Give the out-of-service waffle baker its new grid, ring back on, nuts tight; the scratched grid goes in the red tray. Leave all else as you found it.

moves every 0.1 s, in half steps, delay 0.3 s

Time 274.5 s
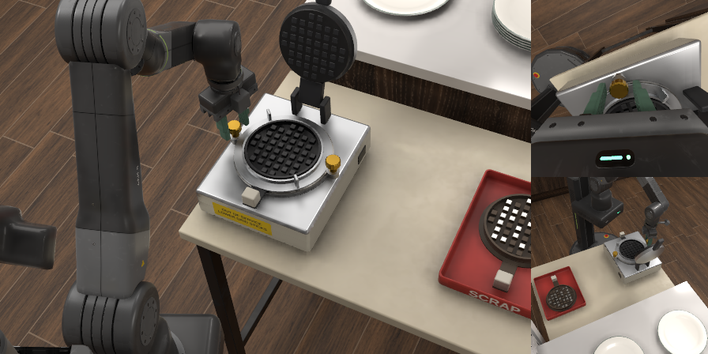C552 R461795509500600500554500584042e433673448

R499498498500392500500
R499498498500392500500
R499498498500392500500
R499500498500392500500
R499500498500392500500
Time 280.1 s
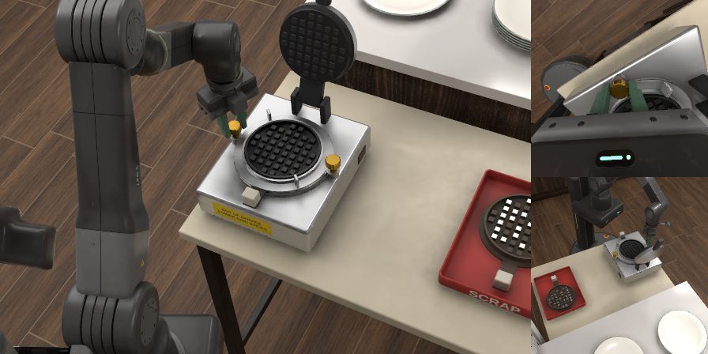C552 R461795510500600500592500540029e432673449

hold
hold
hold
hold
R499498498500454500500
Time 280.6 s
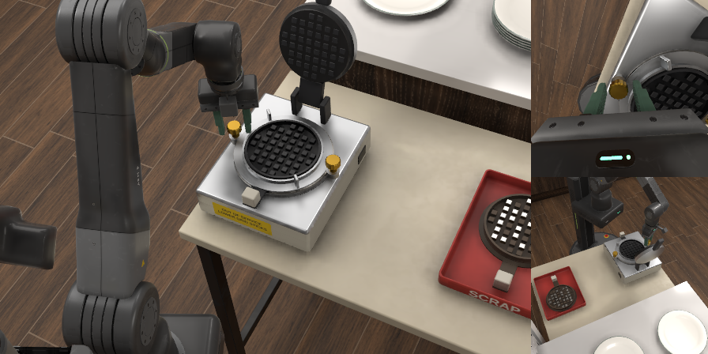C552 R462796509500600500600500503042e433673449

R499498498500408500500
R499498498502392499500
R499498498502392499500
R499498498500392500500
R500500500500392500500
R499500498500392500500
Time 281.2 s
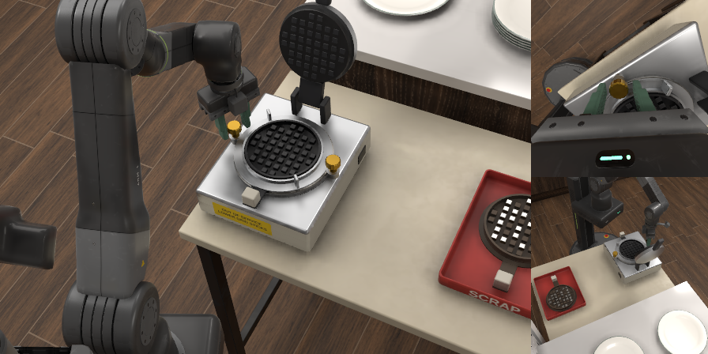C552 R461796509500600500570500571042e433673448

R499498498500392500500
R499498498500392500500
R499498498500392500500
R499498498500392500500
R499498498500392500500
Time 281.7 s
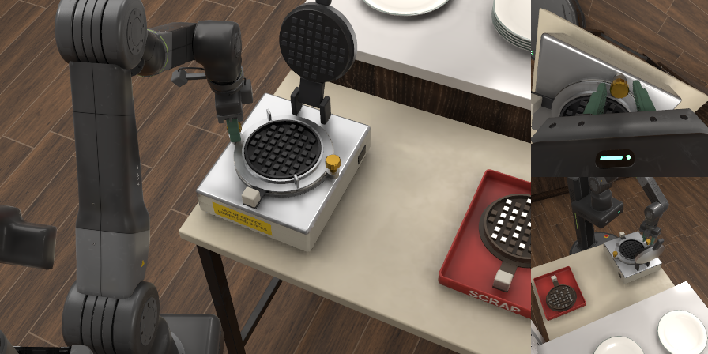C552 R462796509500600500474500597042e433673449

R499500498500392500500
R499500498500392500500
R499498498502392499500
R499498498502392499500
R499498498500392500500
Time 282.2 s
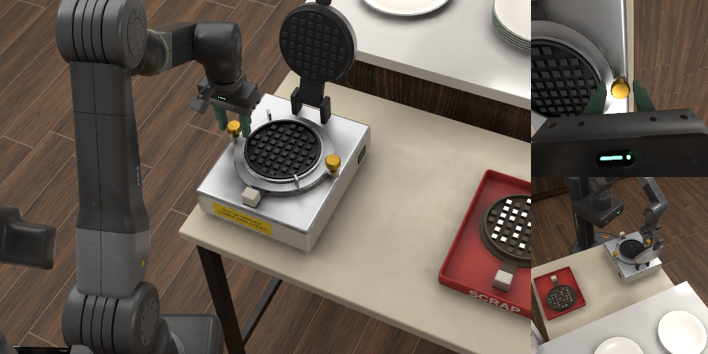C552 R462796509500600500404500526042e433673449

R498500501499392498500
R499500498499392498500
R499498498500392500500
R499498498500392500500
R499498498500392500500
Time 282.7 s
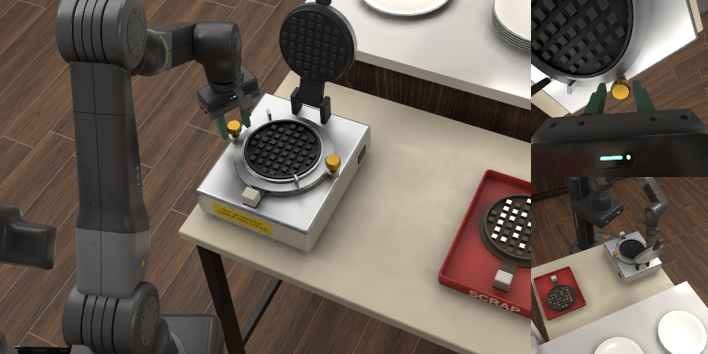C552 R461796509500600500429500430042e433673449

R499498498500392500500
R499498498502392499500
R499498498502392499500
R499498498500392500473
R499500498500392500500
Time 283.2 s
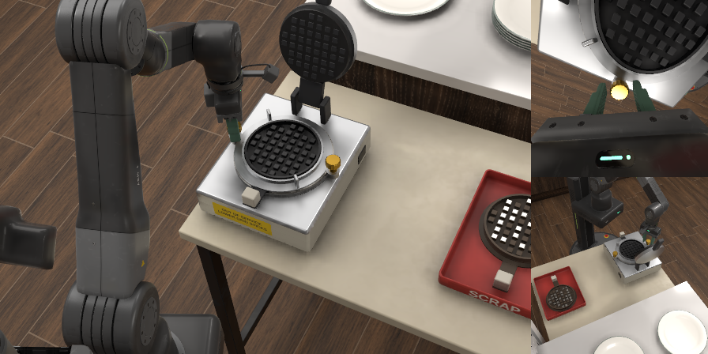C552 R462796509500600500524500403042e433673448

R499500498500400500500
R499498498500438500500
hold
R501498497500498500500
R501498497500500500490
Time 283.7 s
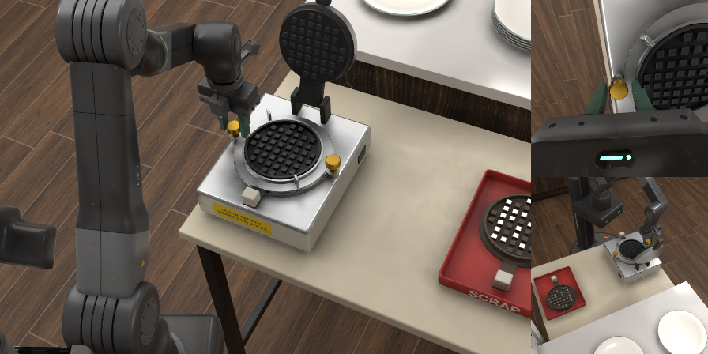C552 R461796510500600500591500458029e432673449

R501498497500500500490
R501498497500508500490
R501498497500548500500
R501498497500588500500
R501498497500606500500
R501498497500610500500
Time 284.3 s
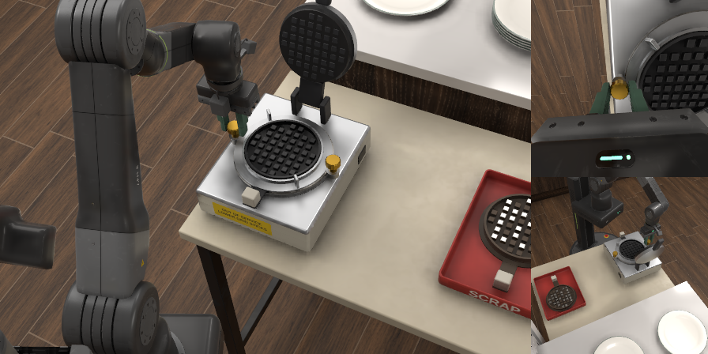C552 R461796510500600500584500446029e433673449

R501498497500612500500
R499498498500612500500
R499498498500610500500
R499498498500610500500
R501498497500608500500
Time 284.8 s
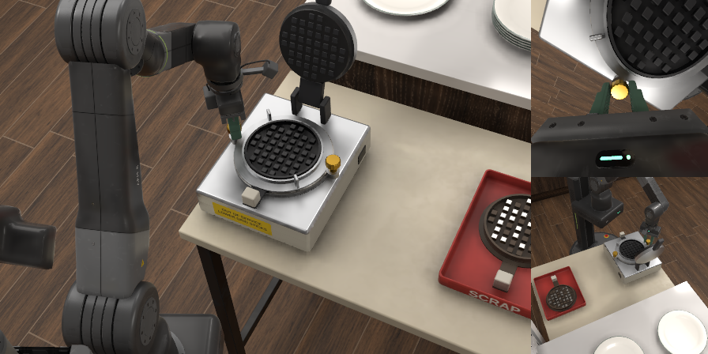C552 R461796509500600500497500400029e432673449

R501498497500608500500
R502498499500608500500
R500498500500608500500
R500498500500608500500
R502498499500608500500
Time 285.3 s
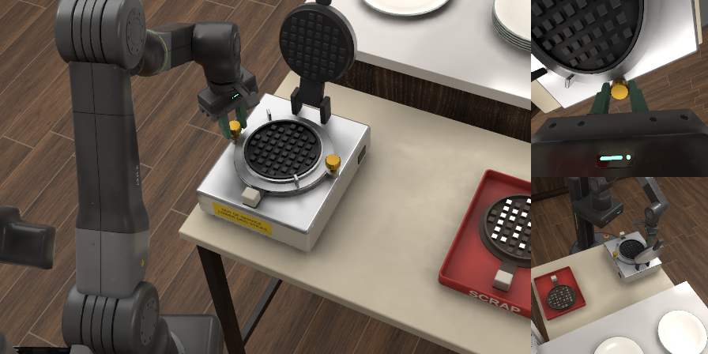C552 R461796509500600500412500452029e432673449

R502498499500610500500
R502498499500610500500
R502498499500608500500
R502498499500608500500
R502498499500608500500
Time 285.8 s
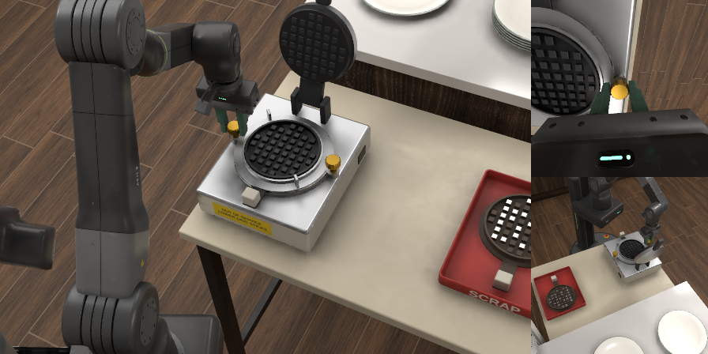C552 R461796509500600500415500552029e432673449

R502498499500608500500
R502498499500608500500
R502498499500610500500
R502498499500610500500
R501498497500608500500
